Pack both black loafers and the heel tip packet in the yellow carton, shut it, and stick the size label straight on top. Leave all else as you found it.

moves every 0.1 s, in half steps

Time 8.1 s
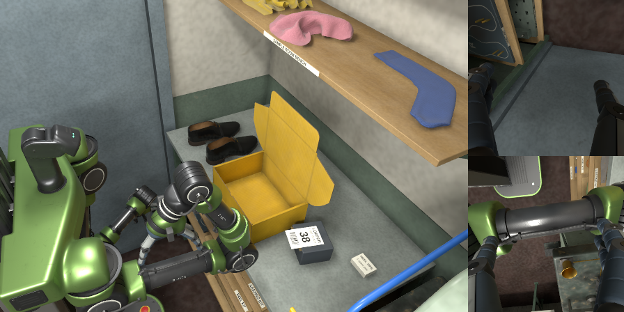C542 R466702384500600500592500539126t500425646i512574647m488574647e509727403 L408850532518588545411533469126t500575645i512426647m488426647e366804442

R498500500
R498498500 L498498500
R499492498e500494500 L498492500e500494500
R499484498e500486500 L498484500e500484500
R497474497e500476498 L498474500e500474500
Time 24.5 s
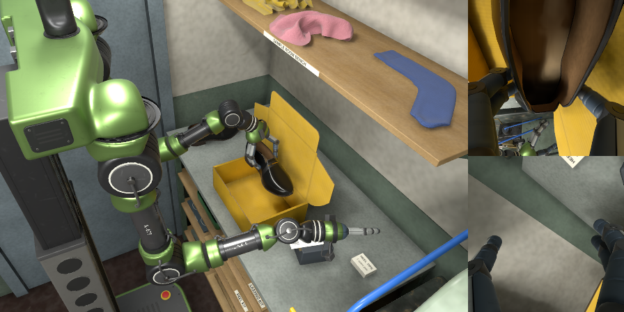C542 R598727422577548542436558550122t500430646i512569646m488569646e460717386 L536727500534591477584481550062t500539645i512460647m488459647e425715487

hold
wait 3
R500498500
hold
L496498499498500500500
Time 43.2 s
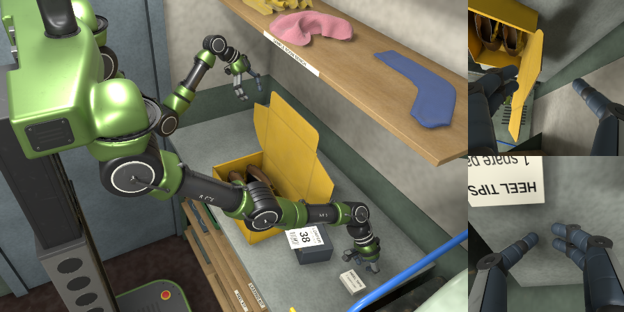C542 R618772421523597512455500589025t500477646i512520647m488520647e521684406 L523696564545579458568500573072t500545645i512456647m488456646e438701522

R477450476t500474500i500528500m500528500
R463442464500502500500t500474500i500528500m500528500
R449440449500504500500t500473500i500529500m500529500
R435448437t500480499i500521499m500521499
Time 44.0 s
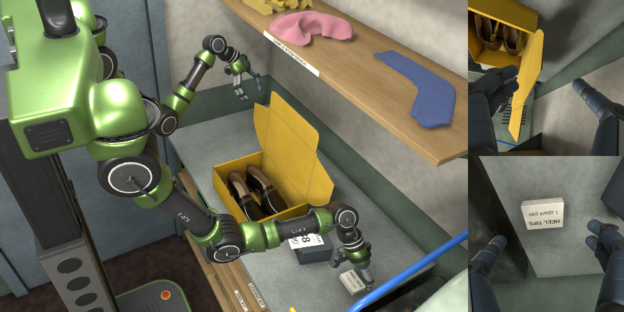C542 R603757405524596511458500591107t500437645i512561647m488561647e498705396 L523696564545579458568500573072t500545645i512456647m488456646e438701522

R478490478
hold
hold
hold
hold
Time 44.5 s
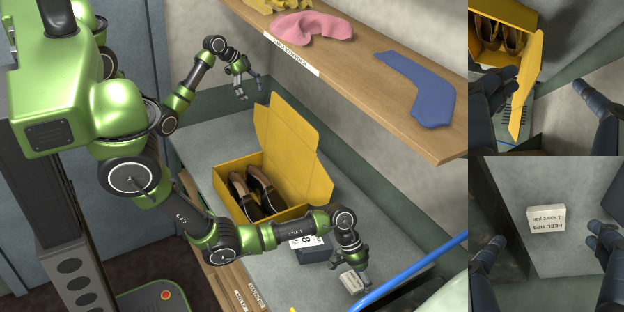C542 R601757404524597511459500591108t500437645i512561647m488562647e496706394 L524696564545579458568500573072t500545645i512456647m488456646e438701522

R500510500t500506500i500495500m500495500
R504522501
R510542502t500506500i500495500m500495500
R513556505t500506500i500495500m500495500
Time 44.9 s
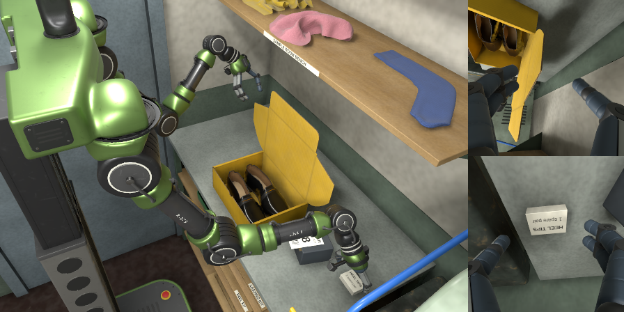C542 R602760404524597510459500591097t500442645i512557647m488557647e497706394 L523696564545579458568500573072t500545645i512456647m488456646e438701522

R515564506t500506500i500495500m500495500
R513560505t500506500i500495500m500495500
R511548505t500506500i500495500m500495500
R505536503t500506500i500495500m500495500
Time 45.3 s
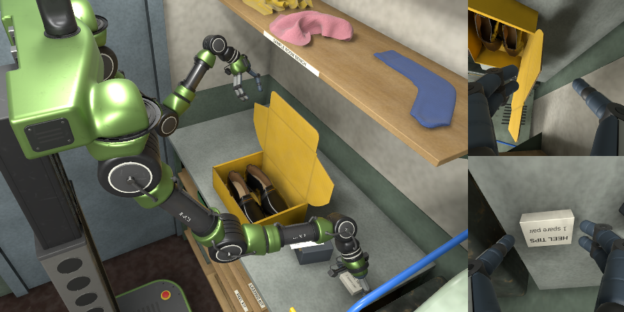C542 R604770405523597510459500591084t500450645i512551647m488551647e500704395 L524696564545579458568500573072t500545645i512456647m488456646e438701522

R504520501t500506500i500495500m500495500
Rt500506500i500495500m500495500
Rt500506500i500495500m500495500
Rt500505500i500495500m500495500
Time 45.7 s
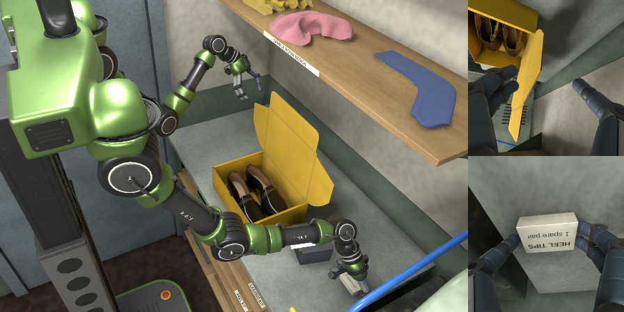C542 R605772405524597510459500591071t500457645i512545647m488545646e501703396 L523696564545579458568500573072t500545645i512456647m488456646e438701522

Rt500505500i500495500m500495500
R498498500t500501500i500495500m500495500
Rt500503500i500498500m500498500
Rt500507500i500496500m500496500
Rt500511499i500494500m500494500
Rt500510499
Rt500510499i500492500m500492500
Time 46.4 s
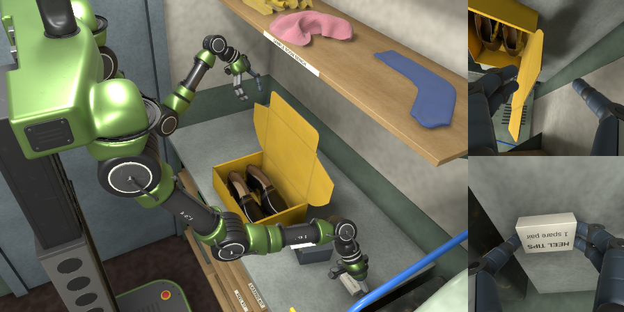C542 R605772405524597511459500591065t500461645i512543647m488543647e501703396 L523696564545579458568500573072t500545645i512456647m488456646e438701522

Rt500509499
R498494500i500492499m500492499 Lt500491500i500508500m500509500
R498484500 Lt500488500i500512500m500512500
R496464501500496500500 Lt500488500i500512500m500512500
R493440504500492500500 Lt500498500i500501500m500501500
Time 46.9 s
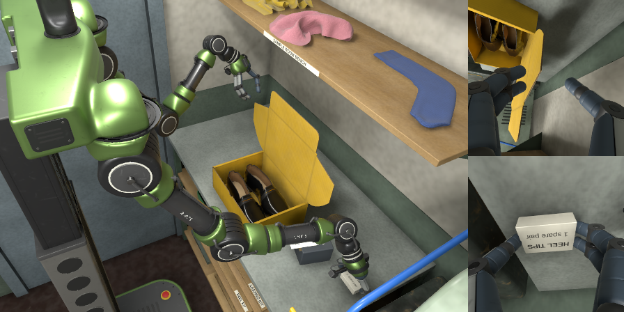C542 R605770406524597511458500591065t500461645i512542646m488542646e501703396 L524696564545579458568500573049t500533645i512467647m488467647e438701522

R484420517500482500500 Lt500495499i500504499m500504499
R472408530500472500500 Lt500499500i500501500m500501500
R455408549500462500500 Lt500496500i500504500m500504500
R441412566500454500500 Lt500498501
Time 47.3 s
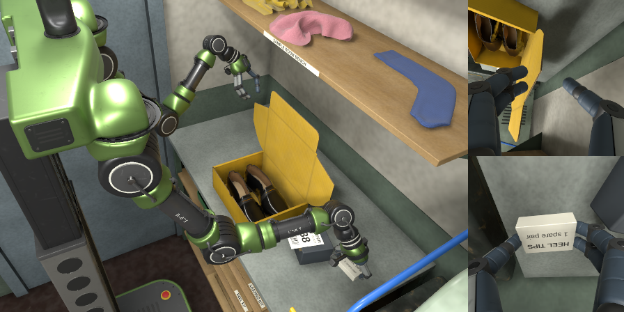C542 R601756411522597514444500583065t500461645i512542646m488542646e496706395 L523696564545579458568500573045t500531645i512469646m488469646e438701522

R428424579500450500500 Lt500498500
R416436585500448500500 Lt500495499i500505499m500504499
R409446589500448502500 Lt500501500i500501500m500501500
R404454592501448502500 Lt500501500
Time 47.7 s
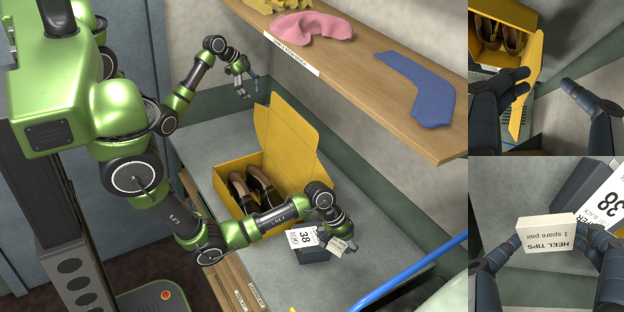C542 R587745425517597519423501564065t500461645i512542646m488542646e486710396 L523696564545579458568500573040t500529645i512472646m488472646e438701522

R400460591501450502500 Lt500502501
R400466591502450500500
R398470591502450500500
R400472593502448500500
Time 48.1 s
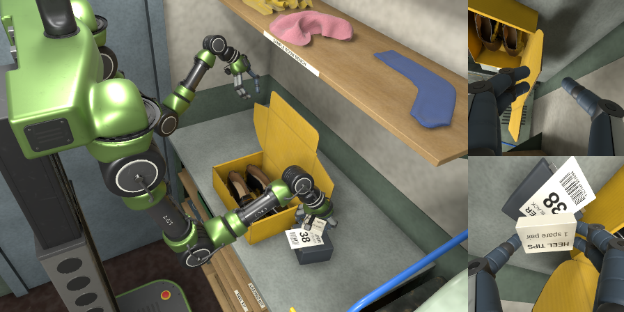C542 R571740440511597523409500541065t500461645i512542646m488542646e477713397 L523696564545579458568500573042t500530646i512471646m488471646e438701522

R401474594502448500500
R403476594500448500500
R403480596500448500500
R405486596502448500500
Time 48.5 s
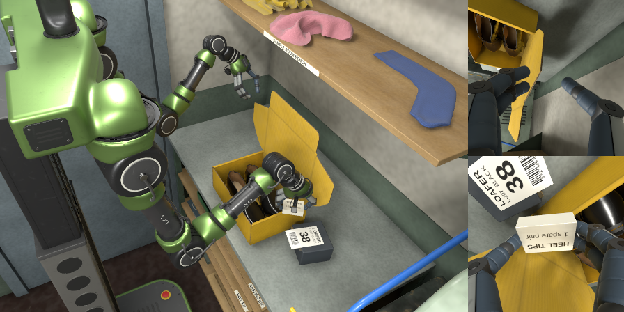C542 R556737456504597525401500513065t500461645i512542646m488542646e471715397 L523696564545579458568500573042t500530646i512471646m488471646e438701522

R405498595502450500500
R411510590502452500500
R420518575501458502500
R437520557501466502500
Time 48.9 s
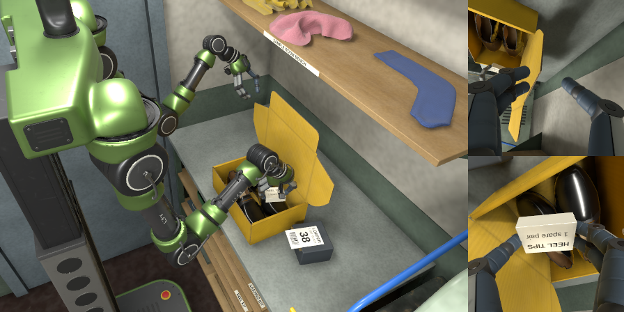C542 R542738470497597525401500487065t500461645i512542646m488542646e467715398 L523696564545579458568500573042t500530646i512471646m488471646e438701522

R458516537500478500500
R477510519500488500500
hold
R496500501502498500500
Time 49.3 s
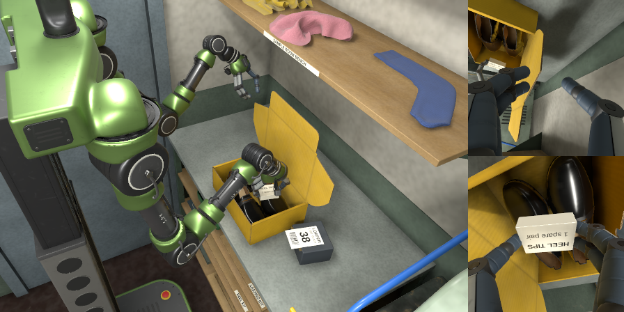C542 R538740474495597525402500479065t500461645i512542646m488542646e466715398 L523696564545579458568500573042t500530646i512471646m488471646e438701522

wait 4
R499498496 L499498496
hold
hold
hold
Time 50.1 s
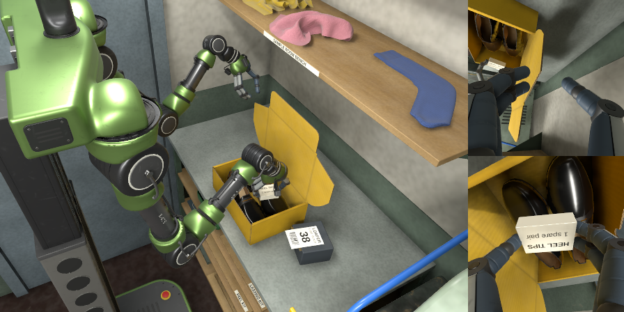C542 R538740474495597525402500479065t500461645i512542646m488542646e466715398 L523696564545579458568500573042t500530646i512471646m488471646e438701522

R499508498
R499520498
R499540498
R499556496
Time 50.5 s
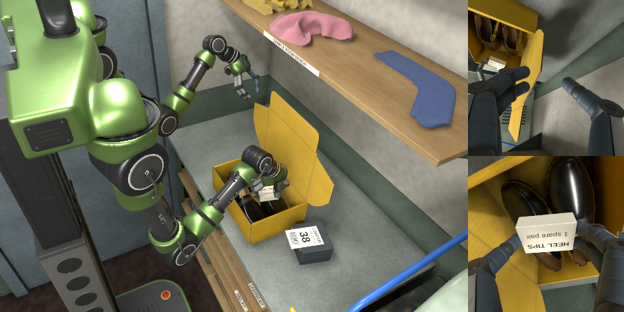C542 R538742474495597525402500479065t500461645i512542646m488542646e465716397 L523696564545579458568500573042t500530646i512471646m488471646e438701522

R499566496
R499566496
R499558498
R499550498
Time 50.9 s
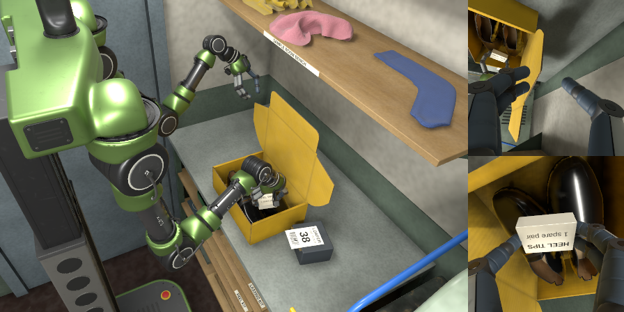C542 R538753474494597525402500479065t500461645i512542646m488542646e463716396 L523696564545579458568500573042t500530646i512471646m488471646e438701522

R499538498
R499526498
R499514498
hold
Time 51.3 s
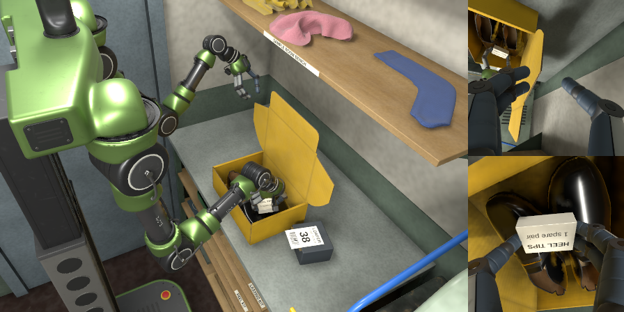C542 R538758474495597525402500479065t500461645i512542646m488542646e463716395 L523696564545579458568500573042t500530646i512471646m488471646e438701522

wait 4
R498500500
hold
hold
Rt500505500i500496500m500496500
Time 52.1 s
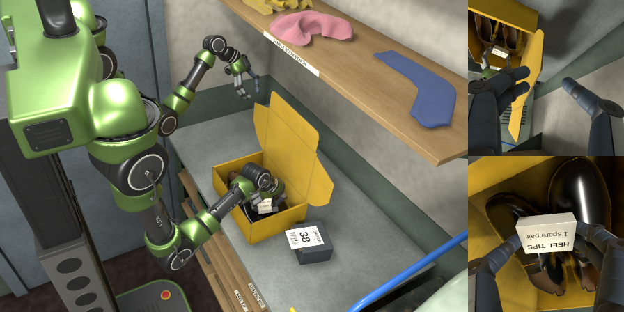C542 R538759474495597526402500479065t500461645i512542646m488542646e463716395 L523696564545579458568500573042t500530646i512471646m488471646e438701522

R498498500t500501500i500500501m500500501
R498492500t500498500i500502500m500502500
R498484500t500497500i500502500m500503500
R499466498t500496500i500504500m500504500
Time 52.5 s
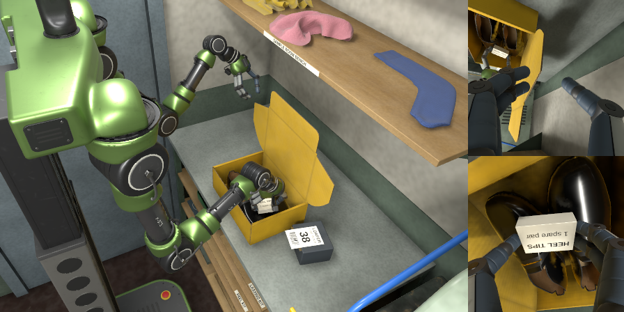C542 R538758474495597525402500479069t500458645i512545647m488545647e463716395 L523696564545579458568500573042t500530646i512471646m488471646e438701522

R499450498t500494500i500505500m500504500
R499434498i500502500m500501500
R500428498
R500436498
